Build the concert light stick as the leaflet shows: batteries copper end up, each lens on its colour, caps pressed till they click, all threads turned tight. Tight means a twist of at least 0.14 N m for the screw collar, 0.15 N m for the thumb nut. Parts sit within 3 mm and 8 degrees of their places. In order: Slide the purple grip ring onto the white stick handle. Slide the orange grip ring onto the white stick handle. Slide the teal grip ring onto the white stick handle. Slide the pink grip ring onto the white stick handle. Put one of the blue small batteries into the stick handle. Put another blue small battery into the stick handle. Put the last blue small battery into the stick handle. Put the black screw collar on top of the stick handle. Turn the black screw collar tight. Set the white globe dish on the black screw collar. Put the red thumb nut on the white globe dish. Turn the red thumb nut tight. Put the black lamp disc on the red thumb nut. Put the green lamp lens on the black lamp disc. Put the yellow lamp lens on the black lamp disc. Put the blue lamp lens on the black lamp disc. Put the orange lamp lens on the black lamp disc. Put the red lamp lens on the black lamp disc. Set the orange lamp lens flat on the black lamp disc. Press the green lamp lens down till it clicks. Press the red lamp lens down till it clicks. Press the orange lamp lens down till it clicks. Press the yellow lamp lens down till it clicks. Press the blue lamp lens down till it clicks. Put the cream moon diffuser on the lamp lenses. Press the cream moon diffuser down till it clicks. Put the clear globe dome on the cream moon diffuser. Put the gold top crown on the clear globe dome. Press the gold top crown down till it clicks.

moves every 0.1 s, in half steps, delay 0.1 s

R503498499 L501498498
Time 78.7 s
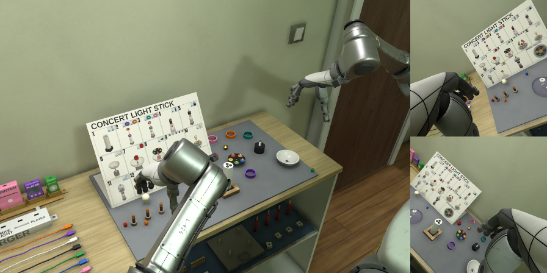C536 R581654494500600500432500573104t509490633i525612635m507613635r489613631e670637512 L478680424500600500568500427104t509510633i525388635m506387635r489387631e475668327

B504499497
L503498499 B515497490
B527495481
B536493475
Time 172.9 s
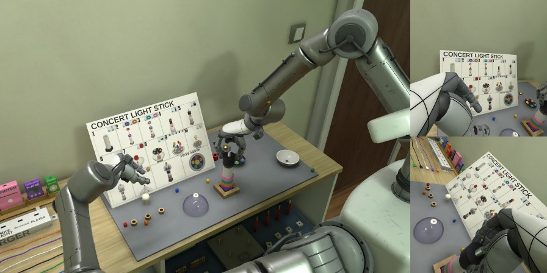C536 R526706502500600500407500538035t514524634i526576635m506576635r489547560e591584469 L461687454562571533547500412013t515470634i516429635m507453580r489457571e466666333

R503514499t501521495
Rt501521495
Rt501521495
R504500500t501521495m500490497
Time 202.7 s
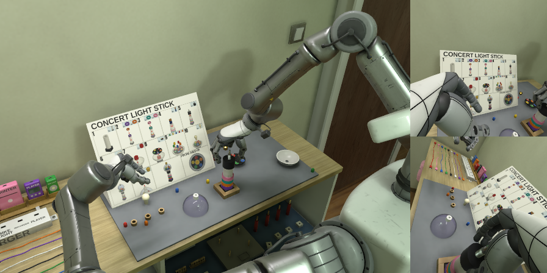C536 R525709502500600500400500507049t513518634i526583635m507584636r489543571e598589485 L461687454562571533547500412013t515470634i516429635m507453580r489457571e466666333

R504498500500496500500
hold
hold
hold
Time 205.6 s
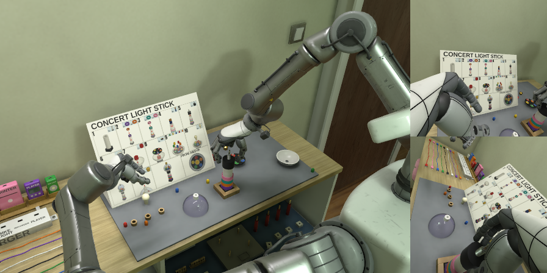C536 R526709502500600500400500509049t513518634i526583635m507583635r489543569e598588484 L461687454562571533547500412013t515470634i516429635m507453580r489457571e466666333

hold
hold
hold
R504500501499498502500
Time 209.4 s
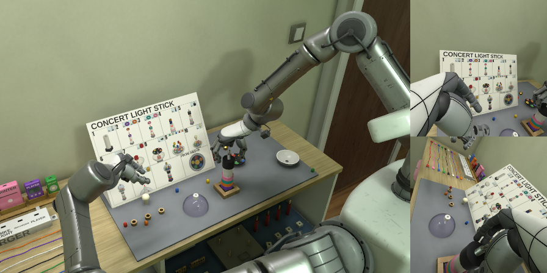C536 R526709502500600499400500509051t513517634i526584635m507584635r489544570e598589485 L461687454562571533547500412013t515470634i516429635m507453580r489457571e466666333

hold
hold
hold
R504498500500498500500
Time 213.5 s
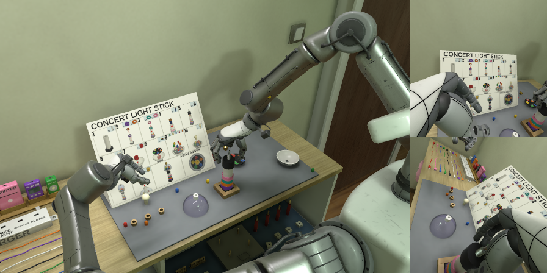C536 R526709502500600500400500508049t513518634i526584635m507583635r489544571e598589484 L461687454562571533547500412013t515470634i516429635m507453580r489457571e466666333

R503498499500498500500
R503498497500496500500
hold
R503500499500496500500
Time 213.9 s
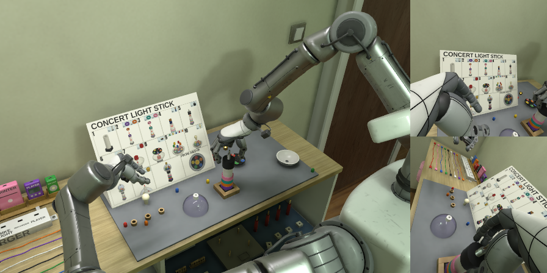C536 R526709502500600499400500507049t513518634i526584635m507583635r489544571e598589485 L461687454562571533547500412013t515470634i516429635m507453580r489457571e466666333

hold
R502498501
hold
hold
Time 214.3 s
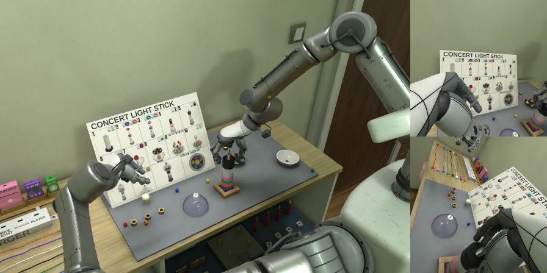C536 R526709502500600499400500505049t513518634i526584635m507583635r489544571e598589485 L461687454562571533547500412013t515470634i516429635m507453580r489457571e466666333

hold
Rt501503500i500496500m500497500
Rt501505500i500495500m500495500
Ri500495500m500495500
Rt501504500i500495500m500495500
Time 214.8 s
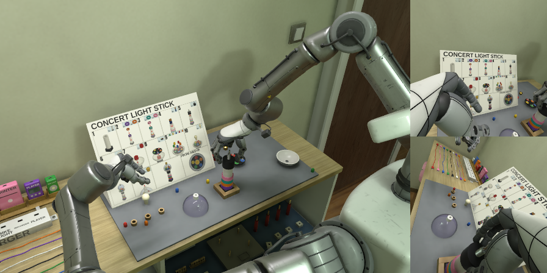C536 R525709502500600499400500505042t514522634i526579635m506580635r489544571e598589485 L461687454562571533547500412013t515470634i516429635m507453580r489457571e466666333

Rt501504500i500495500m500495500
R504498500500504500500t500499500i500495500m500495500
R504498500500530500500t500503499i499498499m500499499
R503500499502552501500t501511498i499496499m500497498r500500497
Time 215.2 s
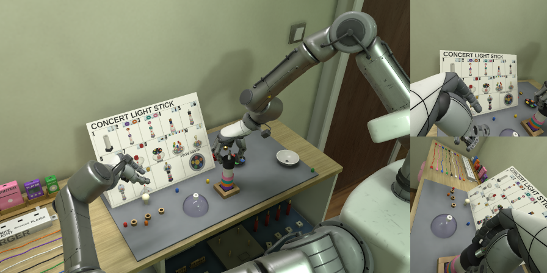C536 R526709502500600499400500509038t514521634i526575636m507575636r489544571e598589485 L461687454562571533547500412013t515470634i516429635m507453580r489457571e466666333

R501498498502538501500t502519496i499494498m500495497
R503498499t501518496i499492498m500493498r500500497
R504498501500502500500t501517496i499491498m500492498r500500497
Rt501516497r500500497
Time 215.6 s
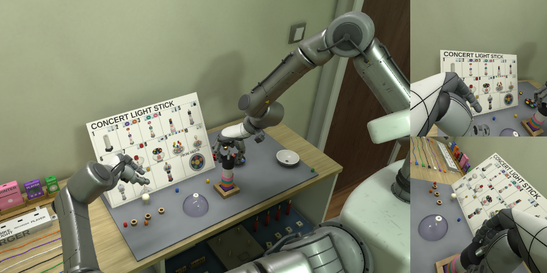C536 R525709502500600500405500531035t514525634i526576635m507576635r489544568e593587477 L461687453562571533547500412013t515470634i516429635m507453580r489457571e466666333

Rt501516497r500500497
Rt501516497r500501497
Rt500508498i499496499m500496499r500500499
R503498499500498500500t500500499i500501500m500501500r500500502
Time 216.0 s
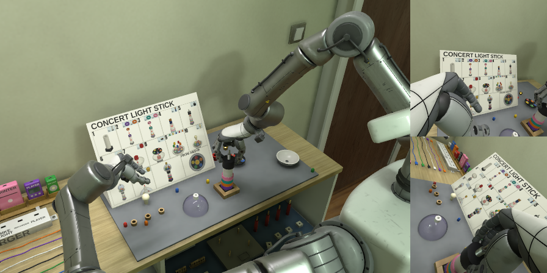C536 R526709502500600500405500531035t514524634i526576635m507576635r489544564e593587476 L461687454562571533547500412013t515470634i516429635m507453580r489457571e466666333

R504498500500496500500t500499500
Ri500501500m500501500
R503498499499496502500i500501500m500501500
Rt500499500i500501500m500501500
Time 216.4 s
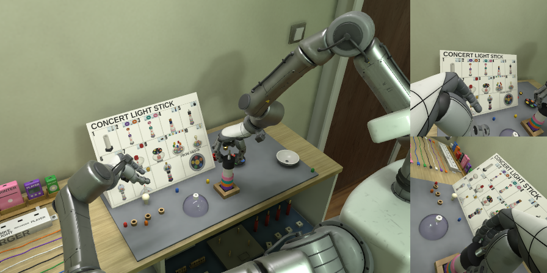C536 R526709502500600500404500529039t514522634i526578635m507577635r489544566e593587477 L461687454562571533547500412013t515470634i516429635m507453580r489457571e466666333

R504498500500486500500t499496500i500505500m500505500
R504500500500466500500t499494500i500505500m500506500r500499502
R504500501500464500500t499497500r500499504
Ri499502500
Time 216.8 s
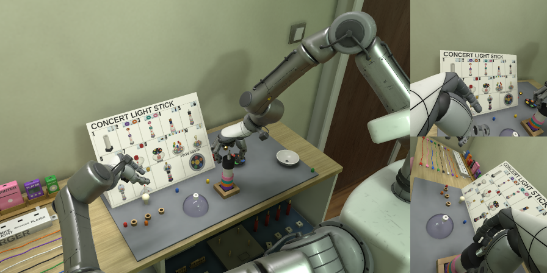C536 R526709502500600500401500513048t513518634i526582635m507583635r489543568e596588482 L461687454562571533547500412013t515470634i516429635m507453580r489457571e466666333

Rr500500503
hold
hold
hold
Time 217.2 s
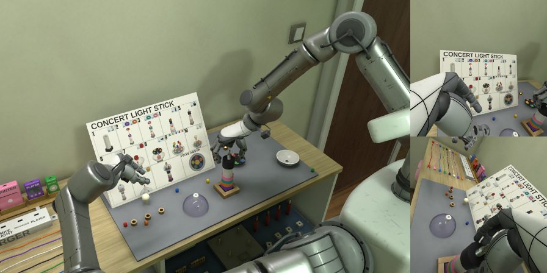C536 R526709502500600500400500509050t513518634i525584635m507584635r489543571e598589484 L461687454562571533547500412013t515470634i516429635m507453580r489457571e466666333

R504486501
R503472499
R503450499
R503432497
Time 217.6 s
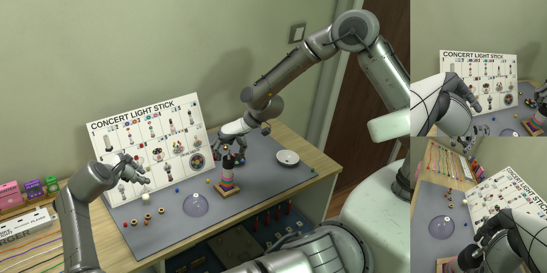C536 R526705502500600500400500509050t513518634i525584635m507584635r489543571e598587482 L461687454562571533547500412013t515470634i516429635m507453580r489457571e466666333

R503420499
R503420499
R504434501
R504450501e511482478
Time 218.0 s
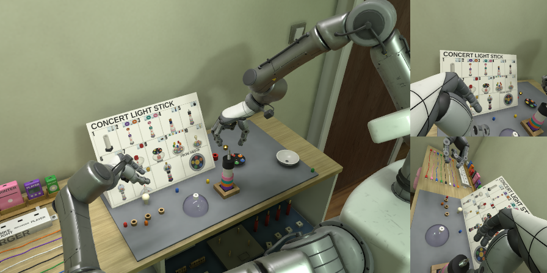C536 R526689502500600500400500509050t513518634i525584635m507584635r489543571e601578472 L461687454562571533547500412013t515470634i516429635m507453580r489457571e466666333

R502472501e506492491
Re496500499
hold
R503498499
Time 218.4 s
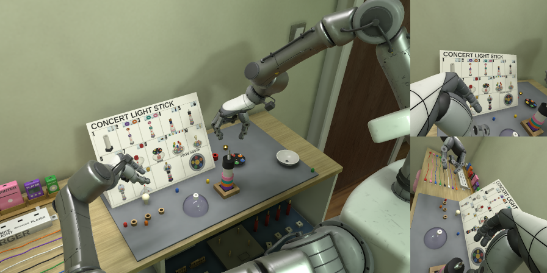C536 R526684502500600500400500509050t513518634i525584635m507584635r489543571e604574469 L461687454562571533547500412013t515470634i516429635m507453580r489457571e466666333

hold
R497502497501498503500
R484510487499496508500
R466520478498496516500
R450526469499496523500
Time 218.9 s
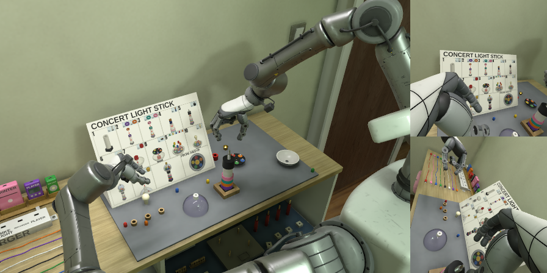C536 R524685500498600500400498507050t513518634i525584635m507584635r489543571e604575471 L461687454562571533547500412013t515470634i516429635m507453580r489457571e466666333

R439526463500498528500
R438520462501504530500e507564589
R445512470502512529500e518576602
R458504486502520522500e527588610
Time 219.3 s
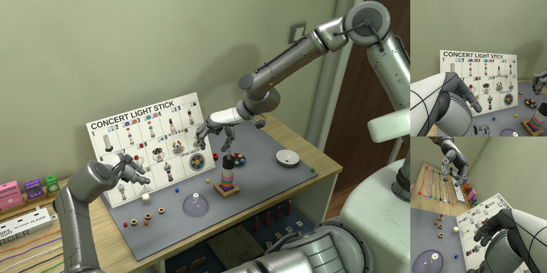C536 R510691493479598499402479507050t513518634i525584635m507584635r489543571e605585486 L461687454562571533547500412013t515470634i516429635m507453580r489457571e466666333

R480496501502524512500e536596609
R505494515500526500500e545602602
R528494526498524488500e552602590
R548494530495518481500e556598576
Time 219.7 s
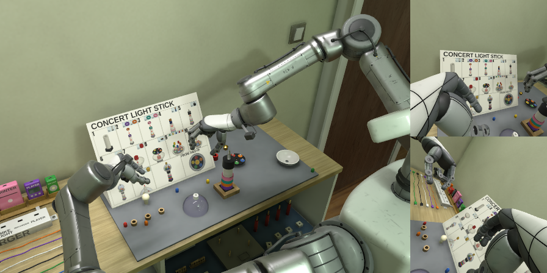C536 R504691493472596506407471523050t513518634i525584635m507584635r489543571e612603508 L461687454562571533547500412013t515470634i516429635m507453580r489457571e466666333

R562494529493512475500e556590563
R569494526491506473500e552578549
R565494520493502475500e544562535
R555494513492498482500e535550525
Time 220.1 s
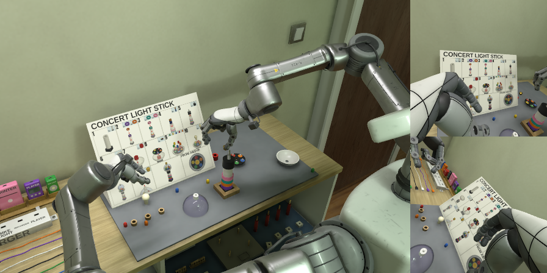C536 R517690499489599504406489534050t513518634i525584635m507584635r489543571e625622522 L461687454562571533547500412013t515470634i516429635m507453580r489457571e466666333

R539494509494498487500e522534515
R520496504497498492500e508518507
R506498500
hold
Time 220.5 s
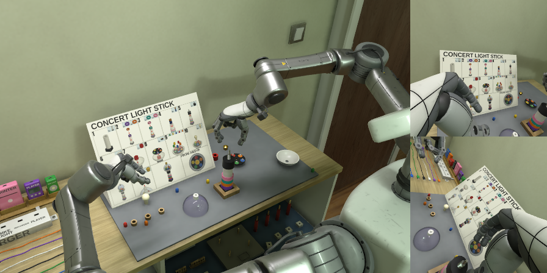C536 R526689502500600500406500533050t513518634i525584635m507584635r489543571e631629525 L461687454562571533547500412013t515470634i516429635m507453580r489457571e466666333

hold
hold
R503516499
R503538499
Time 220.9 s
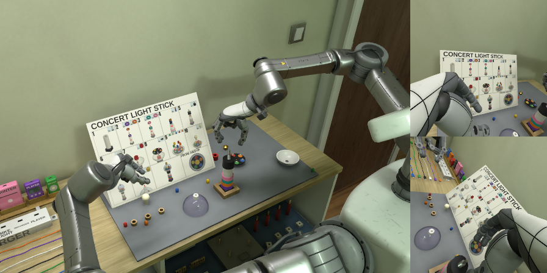C536 R526689502500600500405500533050t513518634i525584635m507584635r489543571e631629525 L461687454562571533547500412013t515470634i516429635m507453580r489457571e466666333

R503554499
R502560501501500503500
R502556501
R504546500
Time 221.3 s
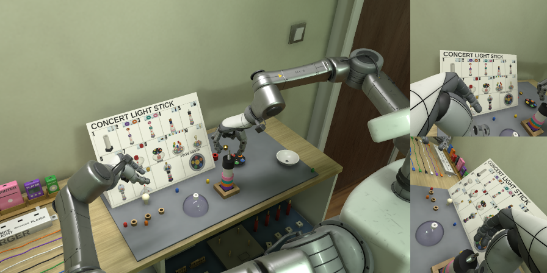C536 R525701502500600500405500532050t513518634i525584635m507584635r489543571e630634526 L461687454562571533547500412013t515470634i516429635m507453580r489457571e466666333

R503534497
R503524499
R503514499
R503506499
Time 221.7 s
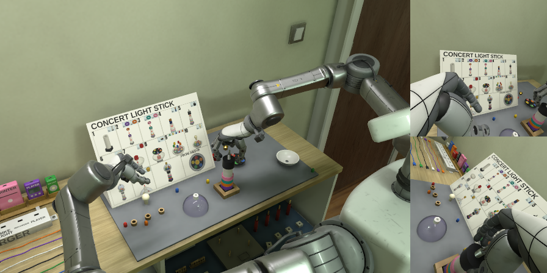C536 R525709502500600500405500532050t513518634i525584635m507584635r489543571e629639527 L461687454562571533547500412013t515470634i516429635m507453580r489457571e466666333

hold
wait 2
R504498501t501503500i500497500m500496500
Rt501505500i500495500m500495500
R504498501m500495500
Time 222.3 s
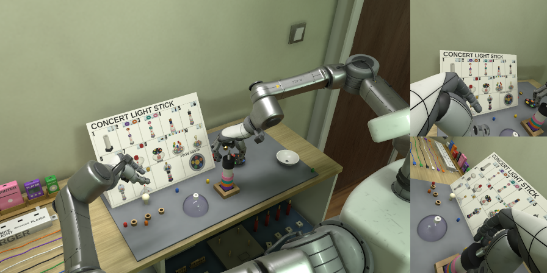C536 R525709502499600500405499532048t513518634i525583635m507583635r489543571e629639527 L461687454562571533547500412013t515470634i516429635m507453580r489457571e466666333

R504498501500502500500t501504500i500495500m500495500
R503498499500514500500t501504500i500495500m500495500
R503498499500532500500i500495500m500495500
R503498499501562498500t500502500i500499500m500499500
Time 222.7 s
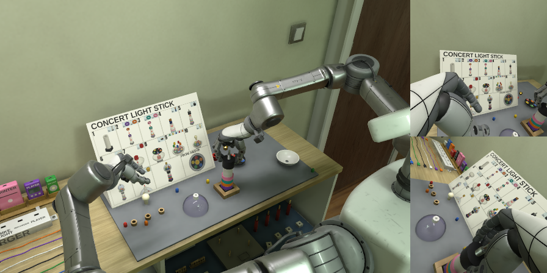C536 R526709502499600500407500537038t514523634i526577635m507577635r489543571e628639527 L461687454562571533547500412013t515470634i516429635m507453580r489457571e466666333

R501500498501588498500t501509498i500497499m500497498r500501498
R501500498500602500500t501516496i499494498m500494497r500500497
R501498498500606500500t501517496i499492498m500492497r500500497
R502498501503606499500t501517497m500491498r500500497
